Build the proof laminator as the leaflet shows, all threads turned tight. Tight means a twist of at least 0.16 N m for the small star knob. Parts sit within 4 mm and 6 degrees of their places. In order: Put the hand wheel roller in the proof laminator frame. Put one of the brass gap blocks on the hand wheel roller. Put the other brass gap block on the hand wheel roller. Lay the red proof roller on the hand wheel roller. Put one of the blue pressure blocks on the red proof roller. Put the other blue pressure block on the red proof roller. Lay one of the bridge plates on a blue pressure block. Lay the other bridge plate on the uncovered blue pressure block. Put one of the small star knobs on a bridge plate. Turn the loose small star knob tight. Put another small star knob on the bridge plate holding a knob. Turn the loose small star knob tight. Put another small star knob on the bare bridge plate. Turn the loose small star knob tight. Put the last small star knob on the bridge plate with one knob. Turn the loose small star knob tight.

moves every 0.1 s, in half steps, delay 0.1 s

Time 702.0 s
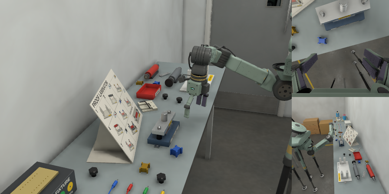C524 R548639533494600506558499581120e589603608

hold
B503503500
B509509500
B518518500
B527526501
B534532501
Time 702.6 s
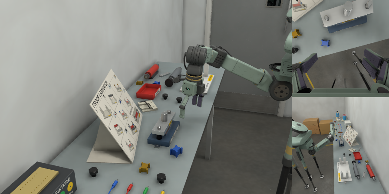C524 R539639530493600506558499581120e579603606

B537535500
B536535500
B535534501
B530529501
B524524500
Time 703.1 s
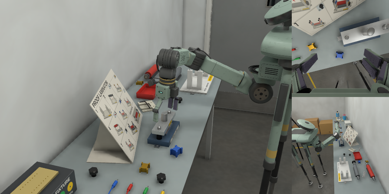C524 R513640525494600506558499582120e553603600

B516516500
B507506500
hold
hold
hold
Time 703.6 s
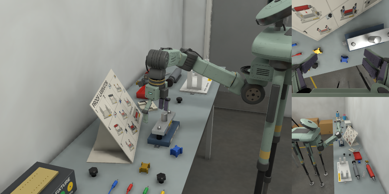C524 R507639524494600506558499582120e547603599

hold
hold
hold
R499480506495502505460
R498460519491504512460
R497446552486506522460
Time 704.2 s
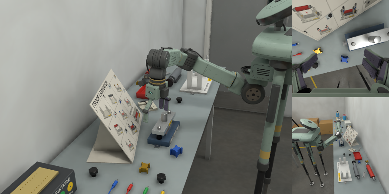C524 R507636525491600503559503581119e549601603

R496444581483508526460e541476608
R497450603484510528460e546494623
R501462613487512525462e539524618
R503476614492516520500
R506482618494518518500
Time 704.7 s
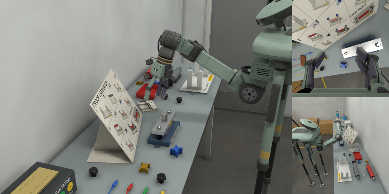C524 R507624549467594492562528573079e560602634

R511486619497518513500
R513490620500520510500e566514581
R515494620502520508500e578500574
R519496621501522506500e583500569
R523500618503522503500e575512561
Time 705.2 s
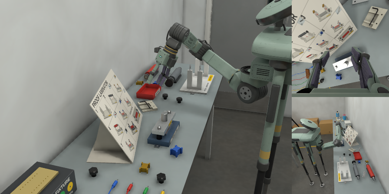C524 R510621582455589498570537561064e580606657

R523504618502522502500e569520552
R525506619504524501500e570520548
R527508617504526501500e569520542
R528508615504526499500e576512536
R530510616504526499500e583506530
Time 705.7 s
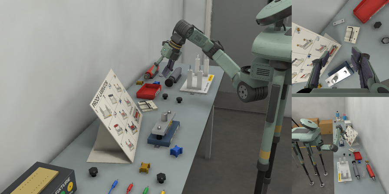C524 R516622611453588509580538546064e596611668

R534512615504526499500e590500525
R534514613504524499500e594492518
R534516613503524497500e585498513
R536518615502526498500e573514512
R538520612502526500500e562524511
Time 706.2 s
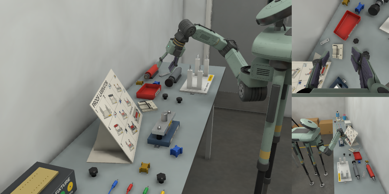C524 R527626646458588523590536525064e623613675

R538522614502524500500e559526509
R540522612502524500500e555524506
R539524610502524500500e550526505
R540526612500522498500e548526503
R540528612498522498500e544528502
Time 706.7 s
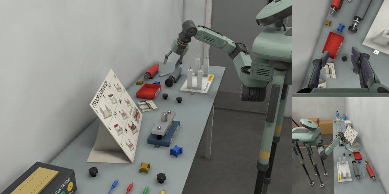C524 R537632677465588532593536504064e638620677

R539530610496520501500e535526500
R537532609494518501500e533530501
R537534609492518502500e525526501
R535538607490516502500e519530502
R532542605486514503500e511530502
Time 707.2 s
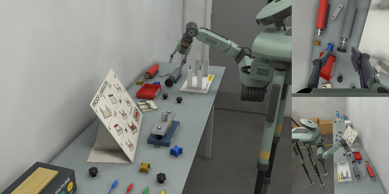C524 R548641707470590532592536486064e646628677

R528546604482512504500
R523552599479508507500
R514556587477506507500
R504554563479504507500
R494544536485502505500
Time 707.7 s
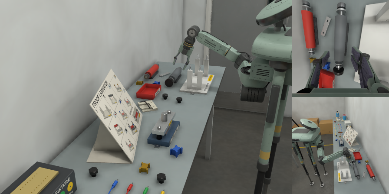C524 R554655733468593516589536471064e642637678

R493524516
hold
hold
hold
R490512500e498498500
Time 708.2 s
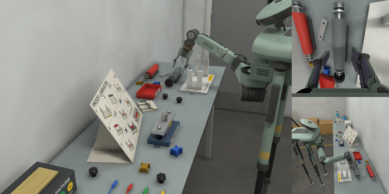C524 R554659736466593512588536469064e640638679

R480526502
R477540505
R481548506
R485540505
R488530503
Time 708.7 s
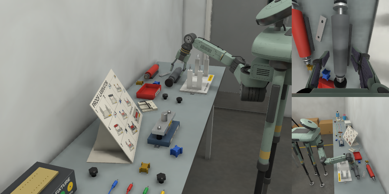C524 R549668737466593512588536468064e637643679

R494516501
R498506500
R500500500
R500500500500500500476
hold
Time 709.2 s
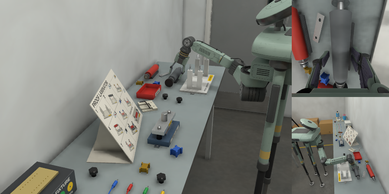C524 R548671738466593512588536469064e637644679

hold
hold
hold
hold
hold
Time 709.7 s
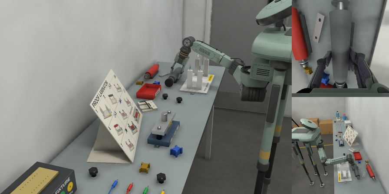C524 R548671738466593512588536469049e637644679

hold
hold
hold
R500478500500504500500
R500454498500512502500
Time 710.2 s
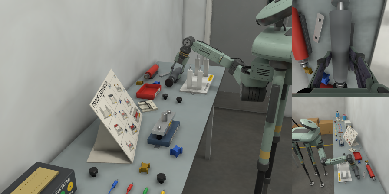C524 R548671738467593512588536468048e636643679

R498422492499530506500e506458499
R501402485496546509500e504448499
R501404479490554510500e500454498
R499418476487556513500e500460498
R498432474485556514500e503470495
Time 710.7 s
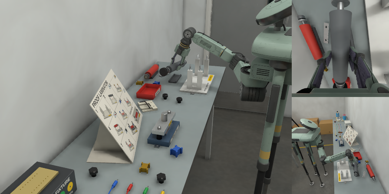C524 R547651734467592520568538437048e637633679

R500436473483556514500e503472495
R502442471481554515500e505476495
R504444470481554517500
R506450470481554515500
R506452470479554515500
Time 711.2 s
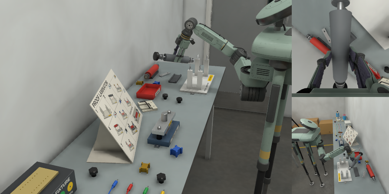C524 R548636727465591523520531407048e638626678

R507450470479554517500e505480497
R512454471479552515500e513480493
R516456472479552515500e515478493
R519458473479554515500e524470488
R525458474479554515500e535462484
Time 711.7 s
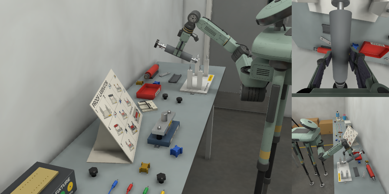C524 R551624719464591522467510406048e641620676

R532462476479554515500e532472487
R539468483479554515500e531488491
R544474488477554516500e535492490
R548482495477552516500e539496489
R553488500477554516500e539504491
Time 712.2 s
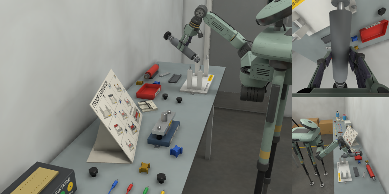C524 R560616714463590523425485435048e651616673

R557496506477552516500e550498485
R556504510476550514500e556490477
R558514511475552516500e557500479
R556520510473550516500e550518485
R556532510471550517500e548532487
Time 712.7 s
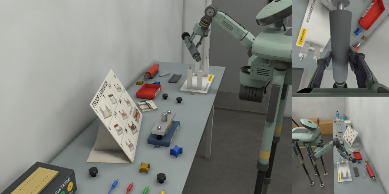C524 R575618716461590521408464485048e665617668

R551544509469548517500e548544487
R538562506475540516500e546552487
R525574502480532511500e539554489
R512568499489518505500e527544492
R504550499497506503500e517532494
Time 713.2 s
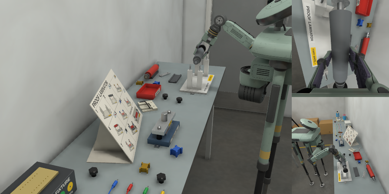C524 R586635718456588515417453529048e676631665

R502524498
hold
hold
hold
hold
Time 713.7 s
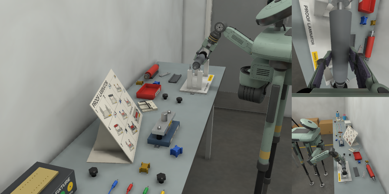C524 R586640718455588515417453530048e677633665

hold
hold
R502494500
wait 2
R502496500
hold
R502500500
R500508500
R500516500
R502516498
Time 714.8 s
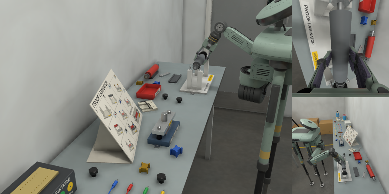C524 R586641718456588515417453530048e677634665

R502522498
R500536500
R500548500e513530493
R502554498e513528493
R502556500
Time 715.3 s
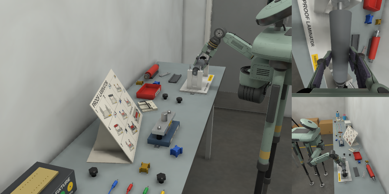C524 R586652718455588515417453530048e680642664

R502558500
R502552500
R502540498
R502524498
R500508498e503500497
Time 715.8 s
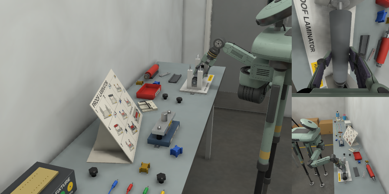C524 R586667718455588515417453530048e681651662

hold
R502496500
hold
R500500500500500500513
hold
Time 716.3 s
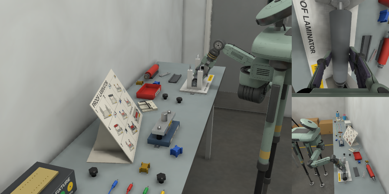C524 R586668718456588515417453530048e681650662

hold
hold
hold
hold
R506490499500500500484
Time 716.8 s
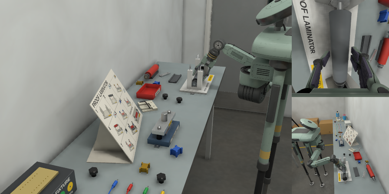C524 R586668718455588515417453530061e681650662

R515470495
R526442488507498494500
R532416478517492484500
R526400461525488476500e510412491
R509400442527486473500e506400488
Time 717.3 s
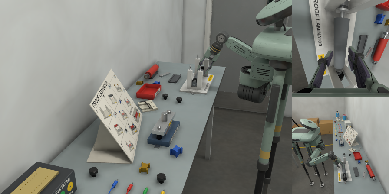C524 R592650713464590523411459521046e684638660

R489410427523482474500e494410493
R472426412519478477500e483422498
R460444405518474481500e478436501
R454456398515470484500e472446504
R451466394511468485500e465454510
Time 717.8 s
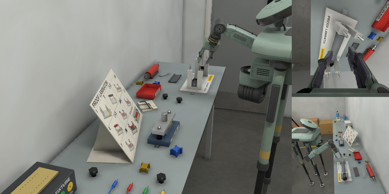C524 R585631689475590535403476493045e680617659

R447476391509466488500e460460513
R446484389506462490500e456464514
R446488387505458493500e451470517
R447492391503458493500e447472518
R446496389503456495500e441476520
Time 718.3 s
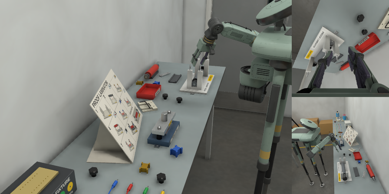C524 R571627659472590533410487459046e668607663

R445498385501452496500e433480521
R447500385501450496500e427480521
R448504387502450498500e424482517
R447504385502448500500e417482515
R449506382500448500500e410484512
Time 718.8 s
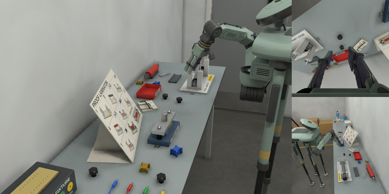C524 R557627628463590522437493422045e648600667

R449508384500448500500e384504520
R449512384502446500500e371512517
R449514384502446500500e358520508
R451512384504446501500e363514492
R451514384504446501500e364514480
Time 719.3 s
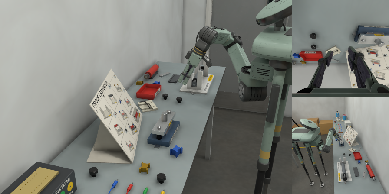C524 R543630597457590505481496402045e613601669

R451516384506446501500e364518469
R452518386507448503500e377512456
R452518386507448503500e377520446
R454518387509450504500e381526439
R452522386509450504500
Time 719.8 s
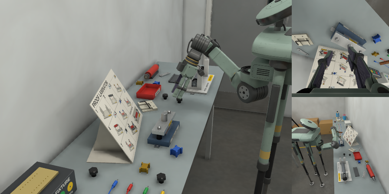C524 R531635566457590491530505405045e579605655

R452524388511450502500
R452524390511452502500
R452526390511454502500e412532409
R452530390512456499500e417538404
R450534388514456497500e431522397
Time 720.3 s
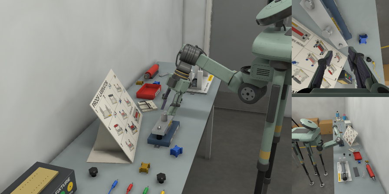C524 R518642535464592483568514428045e554611631

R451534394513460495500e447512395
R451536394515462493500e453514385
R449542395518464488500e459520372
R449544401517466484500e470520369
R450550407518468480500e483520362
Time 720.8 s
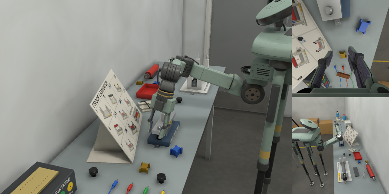C524 R505652506480597488590514459045e542615598

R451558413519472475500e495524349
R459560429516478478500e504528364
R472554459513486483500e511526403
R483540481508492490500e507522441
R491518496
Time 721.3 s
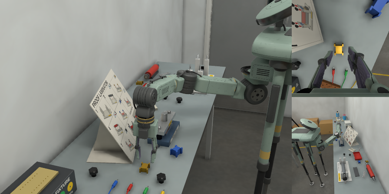C524 R497666490500600500598500478046e543621566

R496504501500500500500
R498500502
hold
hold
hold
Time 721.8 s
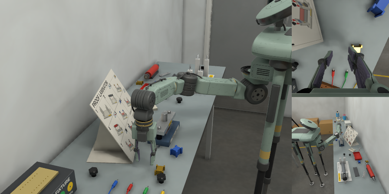C524 R497667490500600500598500478045e543622566

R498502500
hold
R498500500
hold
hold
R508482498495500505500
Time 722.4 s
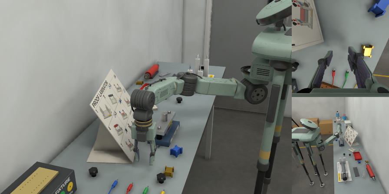C524 R496667491500600500598500478045e543622566

R521464493492500510500
R552454486492500510500
R581458476495500505500e504470526
R592490473500500500500
R587526476503500495500
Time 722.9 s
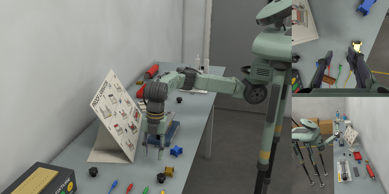C524 R509658487493600495597505478045e543616573

R558546485506500490500
R523544493508500488500
R507528496506498490500
R502510500
hold
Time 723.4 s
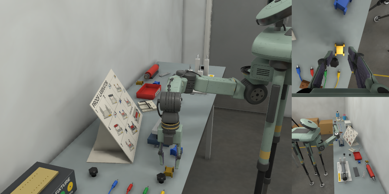C524 R520667484500600500598500479045e542621570

hold
R498518500
R498536500e497508503
R500540500e497510503
R500532500
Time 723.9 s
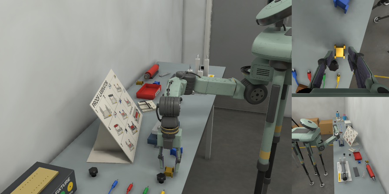C524 R519673484500600500598500479046e542623571

R500520500
hold
hold
R500500500500500500474
hold
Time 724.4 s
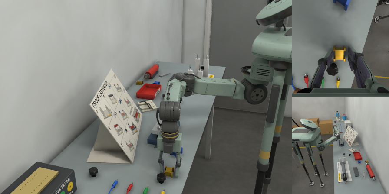C524 R520675484500600500598500479045e541624571

hold
hold
hold
hold
hold
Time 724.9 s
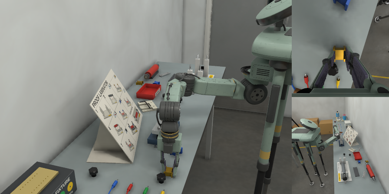C524 R520675484500600500598500479029e541624571

hold
hold
hold
R500478502497502505500
R500454510490504510500
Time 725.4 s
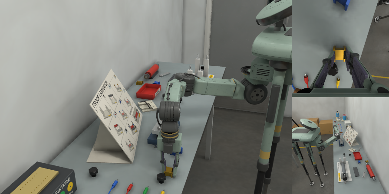C524 R520674484499600499598501478028e541623572

R506430534482510519500
R513420559477514524500e501454613
R520424580477516524500e511452631
R526434595478518521500
R527448602481520517500
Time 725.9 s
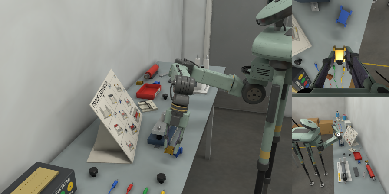C524 R524655501477595481592515464028e543613601

R527452609485522514500
R527458611490524509500e544482613
R528464613491526506500e551484607
R528468615493528504500e556492602
R528472613496530501500e558496591
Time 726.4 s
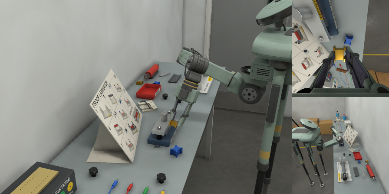C524 R531644531463590477580518442028e556610633

R529474617498532498500e563500588
R528474615498530498500e566506583
R529476619500532498500e572508580
R531478618500534498500e576508573
R530480616502534498500e579510568
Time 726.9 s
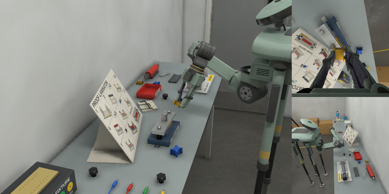C524 R539638562457589487559517421028e575611656

R529482617502534498500e584512561
R529484619503534495500e610494559
R531484620503536495500e621488553
R531484618503536497500e631484542
R529484620505534497500e630488532
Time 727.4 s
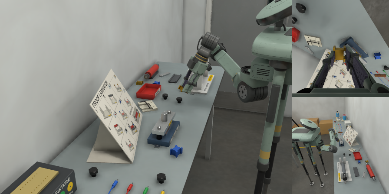C524 R548634594457590502531517407028e605611671

R531486618505534495500e631486517
R531486620505534493500e623490509
R531488618505532493500e618488498
R531490618503532493500e609492492
R531490620500532492500e597496486
